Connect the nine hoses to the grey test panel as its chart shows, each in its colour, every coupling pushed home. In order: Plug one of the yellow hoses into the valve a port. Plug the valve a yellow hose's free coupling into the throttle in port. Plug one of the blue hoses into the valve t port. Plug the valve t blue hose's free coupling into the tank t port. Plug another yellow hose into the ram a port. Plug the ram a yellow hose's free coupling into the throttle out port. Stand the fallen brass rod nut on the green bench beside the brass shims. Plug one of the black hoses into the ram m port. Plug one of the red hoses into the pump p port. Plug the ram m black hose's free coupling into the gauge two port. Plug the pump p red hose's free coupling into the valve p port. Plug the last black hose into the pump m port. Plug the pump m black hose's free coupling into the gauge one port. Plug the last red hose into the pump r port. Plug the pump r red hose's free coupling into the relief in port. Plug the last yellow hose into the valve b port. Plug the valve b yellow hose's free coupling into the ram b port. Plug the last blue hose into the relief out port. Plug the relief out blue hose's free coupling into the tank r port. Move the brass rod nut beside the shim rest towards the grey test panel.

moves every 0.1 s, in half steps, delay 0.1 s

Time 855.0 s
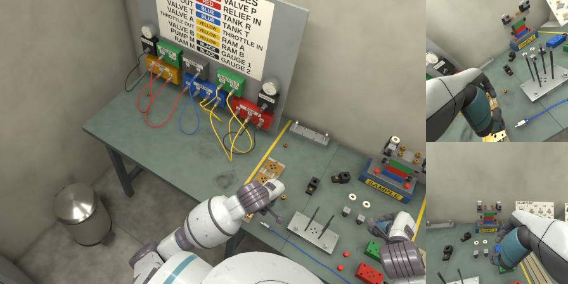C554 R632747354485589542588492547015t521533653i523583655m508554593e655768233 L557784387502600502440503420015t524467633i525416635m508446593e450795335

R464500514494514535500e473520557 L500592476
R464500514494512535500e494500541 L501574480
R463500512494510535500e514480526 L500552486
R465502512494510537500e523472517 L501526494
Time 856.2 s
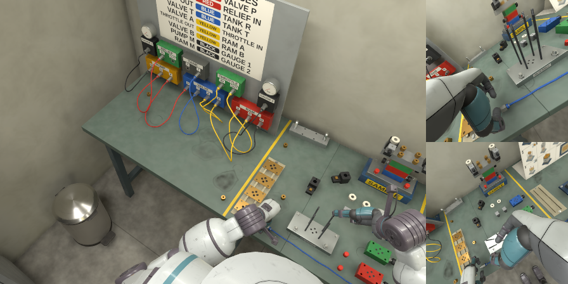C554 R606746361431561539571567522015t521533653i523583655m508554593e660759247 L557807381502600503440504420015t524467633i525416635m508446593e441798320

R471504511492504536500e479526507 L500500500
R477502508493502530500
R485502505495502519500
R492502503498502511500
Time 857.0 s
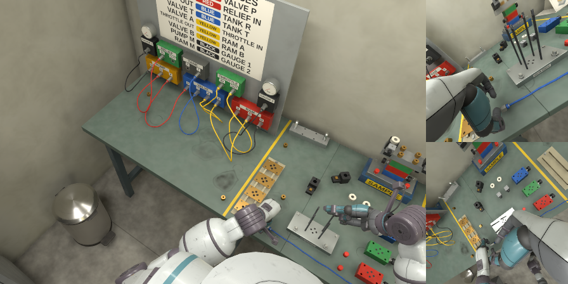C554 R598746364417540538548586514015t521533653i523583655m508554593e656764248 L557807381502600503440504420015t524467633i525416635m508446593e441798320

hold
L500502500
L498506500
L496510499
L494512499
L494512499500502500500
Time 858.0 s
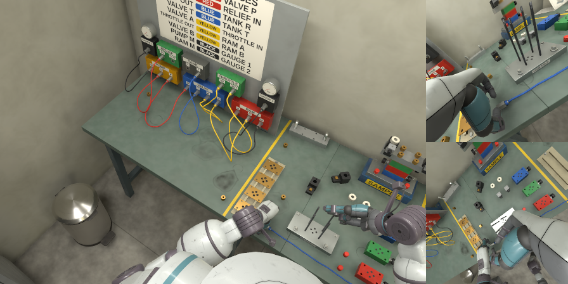C554 R598746364417540538548586514015t521533653i523583655m508554593e656764248 L556811381502600503439504421015t524467633i525416635m508446593e439798319

L500512500
L500512498
L500512500
L500512500
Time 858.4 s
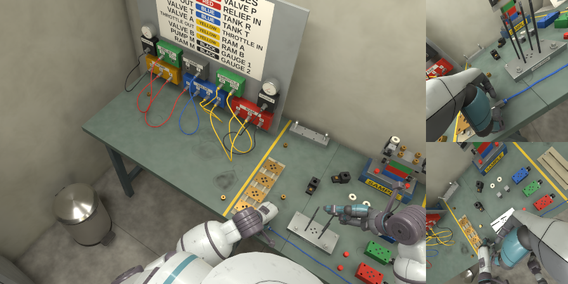C554 R598746364417540538548586514015t521533653i523583655m508554593e656764248 L556813381502600503439504420015t524467633i525416635m508446593e438798317

L500512500
L500512498
L500512500
L500510500
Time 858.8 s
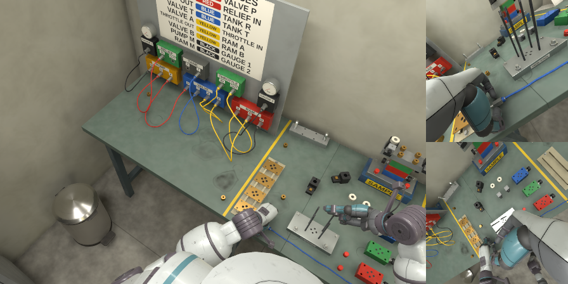C554 R598746364417540538548586514015t521533653i523583655m508554593e656764248 L556816381502600503440504420015t524467633i525416635m508446593e438798316

L500510500
L500500500
Lt500501501
hold
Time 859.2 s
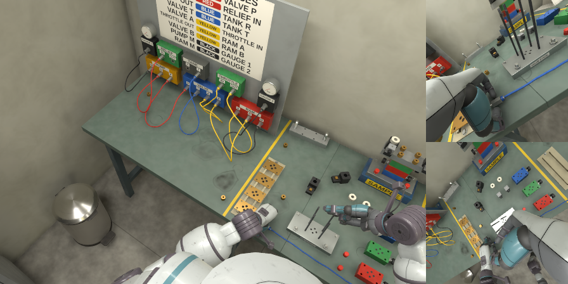C554 R598746364417540538548586514015t521533653i523583655m508554593e656764248 L556817381502600503439504420015t524467633i525416635m508446593e437798316

hold
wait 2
Lt500498500i500502500
L500500500500502500500t500495500i501505500
hold
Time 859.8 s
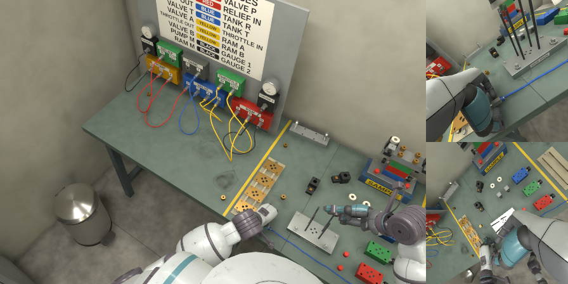C554 R598746364417540538548586514015t521533653i523583655m508554593e656764248 L556816381502600503439504420015t524467633i526417635m508446593e438798316

L500500500500500500500i501505500
Li500505500
Lt500499500i500505500
Lt500498500i500505500
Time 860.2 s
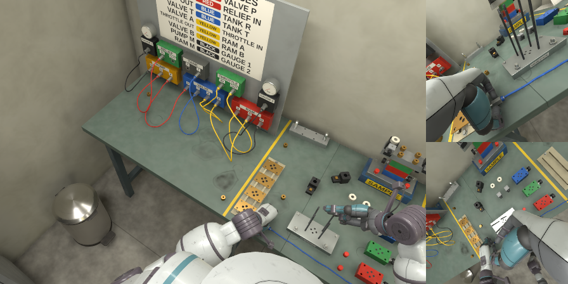C554 R598746364417540538548586514015t521533653i523583655m508554593e656764248 L556816381502600503439503421007t524462633i527423635m508446593e437798316

Lt500497500i501505500
Lt500499499i500502499
L500502500t501496497i501504497m500500497
Lt501492496i501508495m500501496
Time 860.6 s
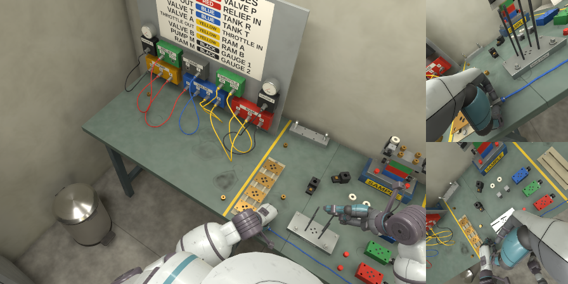C554 R598746364417540538548586514015t521533653i523583655m508554593e656764248 L556816381502600503439504421005t524461634i527427636m508446593e437798316

Lt501491496
Lt501490496i502509496m500500496
Lt501490497m500500496
Li502509496m500500496
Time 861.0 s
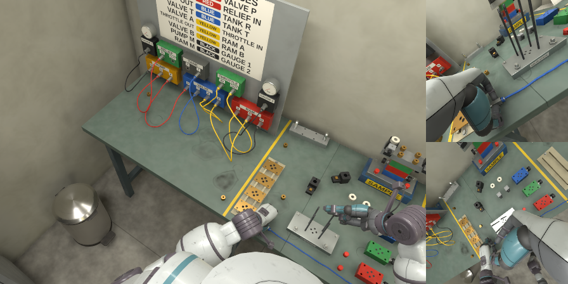C554 R598746364417540538548586514015t521533653i523583655m508554593e656764248 L556817381502600503439504421003t524460632i527428634m508446589e437798316

Lm500500496
Lm500500496
hold
Lm500499497
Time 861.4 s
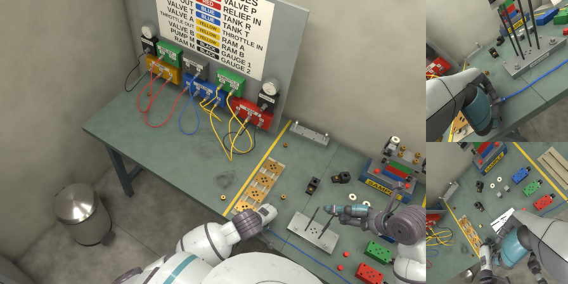C554 R598746364417540538548586514015t521533653i523583655m508554593e656764248 L556816381502600503439504421002t524459632i528428635m509446583e437798316

L500498500
L500486500
L502470500t502492497m500499498
L508448501503504495500
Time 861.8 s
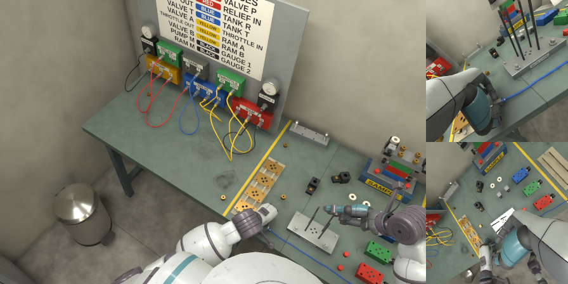C554 R598746364417540538548586514015t521533653i523583655m508554593e656764248 L556816381502600503439503421001t524458632i528428635m509445580e438798317

L512432500507508493500t502491497i501510496
L518422499508512489500
L524418498512516484500
L526418498513518482500
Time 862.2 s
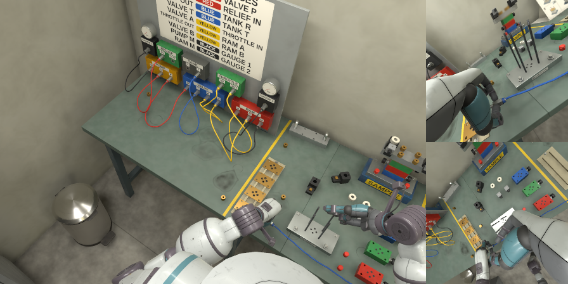C554 R598746364417540538548586514015t521533653i523583655m508554593e656764248 L559802381507599507435510424002t524459633i527429636m509444578e439797321

L526418496513520482500
L524420496515520481500
R498502502 L524424498515520481500
R483508509 L524424498515522479500
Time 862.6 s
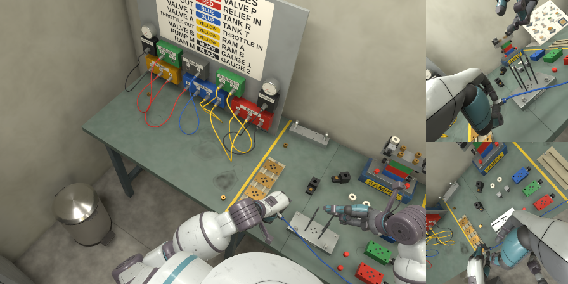C554 R598746364417540538548586514015t521533653i523583655m508554593e656764248 L565784381522596515428526436002t524459633i527429636m509444578e438794327

R467514520 L524424498515522479500
R446522531 L522426498513520480500
R437526538 L520428501513520482500
R445524533 L518440501512516484500
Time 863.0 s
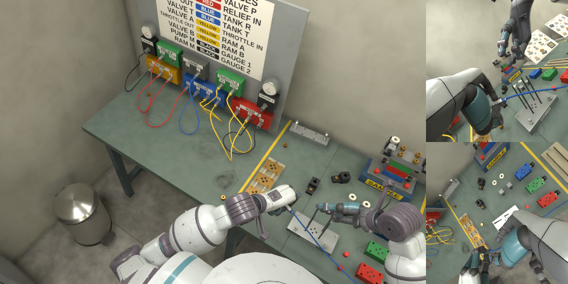C554 R592749367417540538548586514015t521533653i523583655m508554593e653766253 L571767380538590521424543452002t524459633i527429636m509444578e436791334

R461516522 L514456500508512487500
R481508509 L508476499505508491500
hold
hold
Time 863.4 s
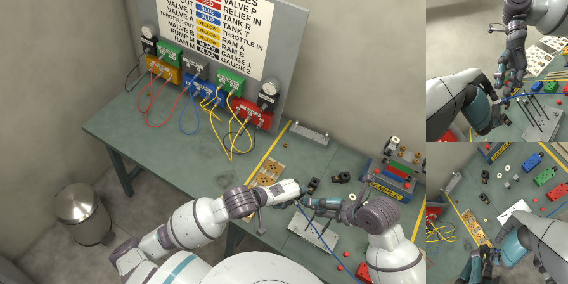C554 R583752373417541538548586514015t521533653i523583655m508554593e649769259 L574757381547585523424553462002t524459633i527429636m509444578e435788338

L500500500
hold
hold
R496506501504498501500
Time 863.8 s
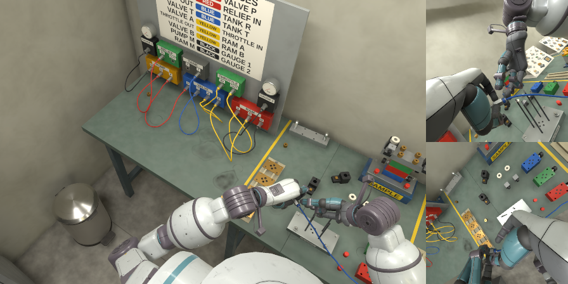C554 R583752372417540538548586514015t521533653i523583655m508554593e649769259 L574757381548585523424553463002t524459633i527429636m509444578e435788338

R490512502511496504500
R484518503515494508500
R479518505515494508500
R473516510511496504500
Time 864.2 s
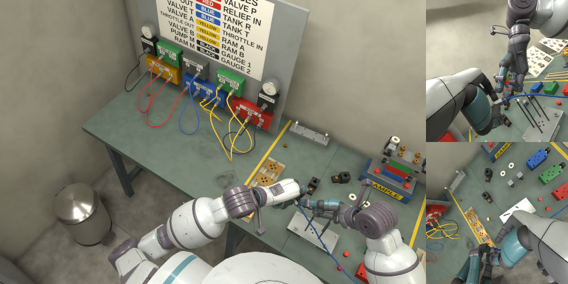C554 R581754373415535538545587521015t521533653i523583655m508554593e647772255 L574757381548585523424553463002t524459633i527429636m509444578e435788338

R473514510
R483508507
R492502503500500502500
hold
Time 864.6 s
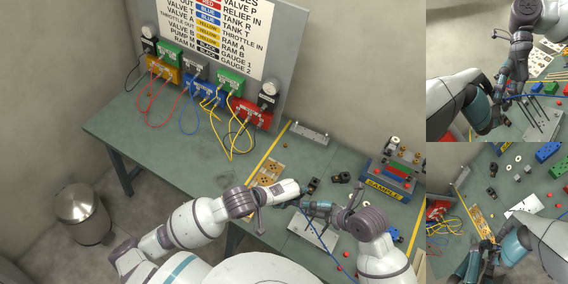C554 R576757375413532538543586526015t521533653i523583655m508554593e643776254 L574757381548585523424553463002t524459633i527429636m509444578e435788338

hold
hold
Rt500501500i500499500
Rt500505500i500496500
Ri500495500
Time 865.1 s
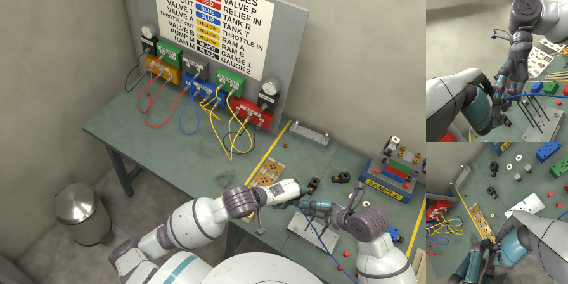C554 R576757375413531538543587526015t521533653i523583655m508554593e643776254 L574757381548585523424553463002t524459633i527429636m509444578e435788338

Rt500505500i500495500
Rt500504500i501495500
Rt500504500i501495500
Rt500504500i501495500
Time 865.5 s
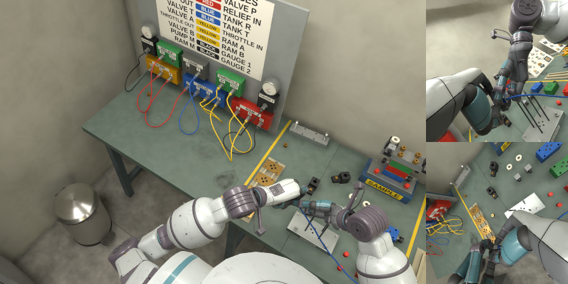C554 R576757375413531538543587526006t521539653i524577655m508554593e643776254 L574757381548585523424553463002t524459633i527429636m509444578e435788338

Rt500505500i500495500 L500500500
Rt500502499i500498499
Rt501511496i502489496m500500498
Rt502519494i503481493m500499496
Rt502523492i504478491
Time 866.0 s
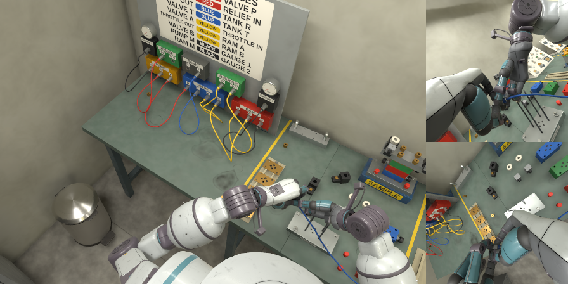C554 R576757375413531538543587526003t521540653i524574655m508554593e643776254 L574757381548585523424553463002t524459633i527429636m509444578e435788338

Rm500500496
Ri504478491m500500496
Rt502522492m500500496
Rm500500496
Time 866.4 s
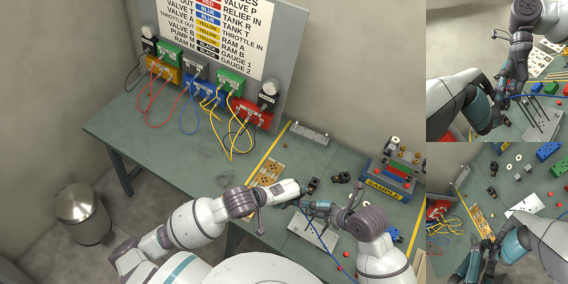C554 R576757375413531538543587526000t522542653i525572655m508554587e643776254 L574757381548585523424553463002t524459633i527429636m509444578e435788338

hold
Rm500500496
Lt501496499i501504498
Rm500501497 Lt500501500i500499500
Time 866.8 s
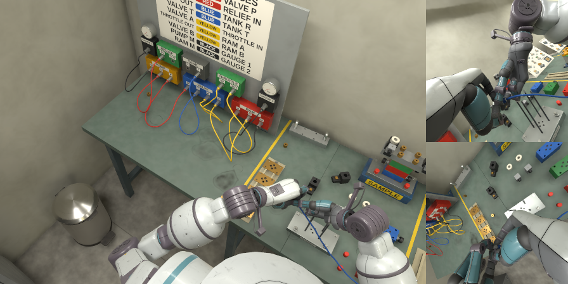C554 R576757375413531538543587526000t521542653i524572654m508554583e643776254 L574757381548585523424553463002t525459633i527429636m509444578e435788338

hold
Lt500501500
Rm500501498 Lt500501500i500499500
Lt500502500i499498500
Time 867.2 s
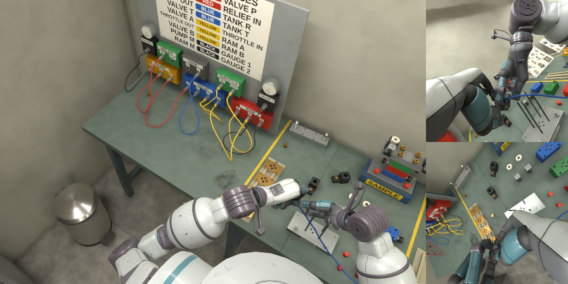C554 R576757375413531538543587526001t521542653i524572654m508555580e643776254 L574757381548585523424553463004t524460633i527428636m509444578e435788338

Lt500506500i499493500m500501502
Lt500510500i498488499m500501507
L492496511t500509500i499488499
L478488530t500504500i499493500m500500507
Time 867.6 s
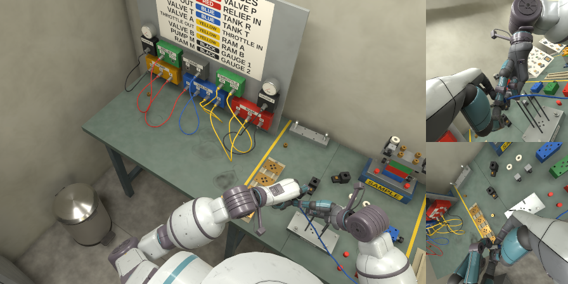C554 R576757375413531538543587526001t520543653i524572654m508556578e643776254 L574757381548585523424553463010t524464633i526423636m509445579e435788338

Rt505522493 L463472548i500498500m500500507
L451458559t500499500m500500507
L437454561
L426456556
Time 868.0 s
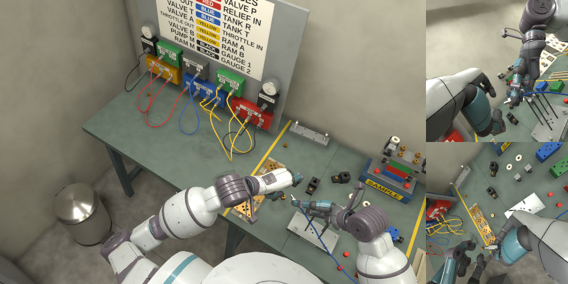C554 R576757375413531538543587526001t521542653i524572654m508556578e643776254 L567751390548585523424553463020t524470633i525414635m509446591e427781344

L415462548
L409474541e409440486
R509490492502500502500 L422484531e425452478
R524474484505500507500 L444490519
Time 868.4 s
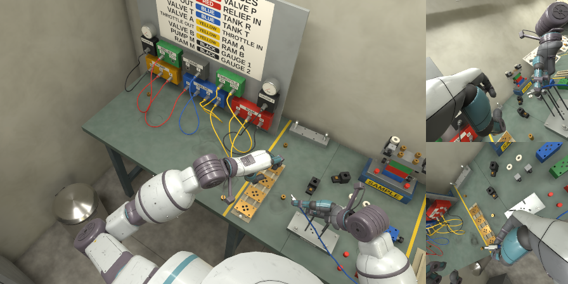C554 R576757375413531538542587526001t521542653i524572654m508556578e643776254 L549743400548585523424553463019t524470633i525414635m509445592e409767346

R540456473508498513500 L469492511
R553446463509498517500
R558436460511498520500
R558436460511498520500
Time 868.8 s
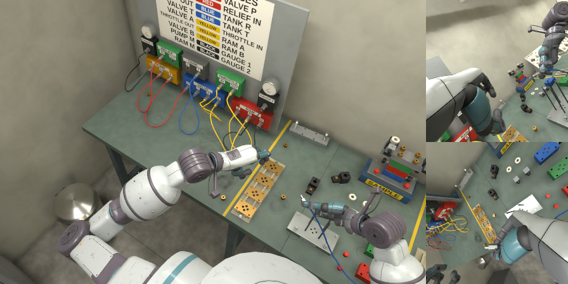C554 R583748370411522539535588531001t521542653i524572654m508556578e646775247 L541742403548584523424554463019t524470633i525414635m509445592e401762342

R556436461513498520500
R556436461513498520500
R556436461512498522500
R558434460512500522500
